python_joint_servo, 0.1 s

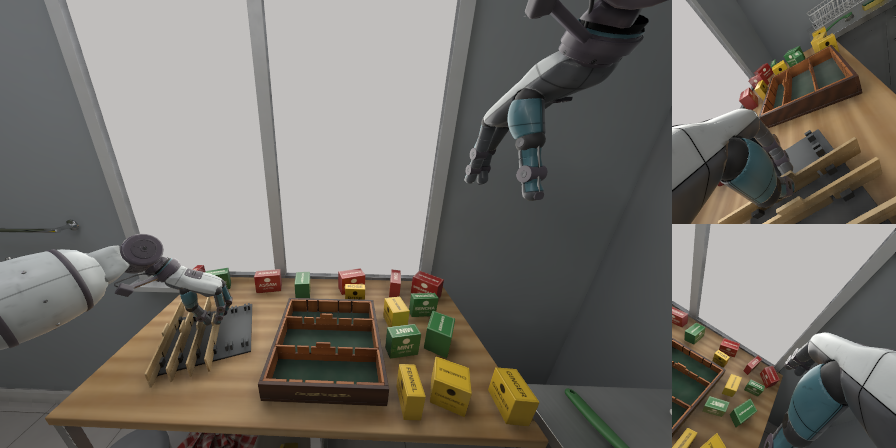R joints 19 133 35 114 -68 63 -132, 610 -252 1386, 0 0 -100, 100 0 0, 119, tips 21 -14 152, 30 130 154, 6 130 155. L joints 95 67 -68 91 113 -65 -54, 723 374 976, 3 -6 -100, -34 94 -6, 4, tips 22 -45 153, 29 -70 155, 6 -69 155. Torso joints 446. Base. Head 2 20. Camera 226 4 1443, 94 4 -34, 4 -100 0
right.servo_j([0.327, 2.326, 0.610, 1.995, -1.192, 1.098, -2.311])
right.gripper.move(0.119)
right.move_thumb(0.021, -0.014, 0.152)
right.move_index(0.030, 0.130, 0.154)
right.move_middle(0.006, 0.130, 0.155)
left.servo_j([1.655, 1.172, -1.189, 1.597, 1.980, -1.140, -0.942])
left.gripper.move(0.004)
left.move_thumb(0.022, -0.045, 0.153)
left.move_index(0.029, -0.070, 0.155)
left.move_middle(0.006, -0.069, 0.155)
torso.move(0.446)
base.move(0.000, 0.000, 0.000)
head.move(0.038, 0.344)

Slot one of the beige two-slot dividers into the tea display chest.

left.servo_j([1.655, 1.171, -1.189, 1.597, 1.979, -1.139, -0.941])
left.gripper.move(0.000)
left.move_thumb(0.022, -0.048, 0.153)
left.move_index(0.029, -0.066, 0.155)
left.move_middle(0.006, -0.065, 0.155)
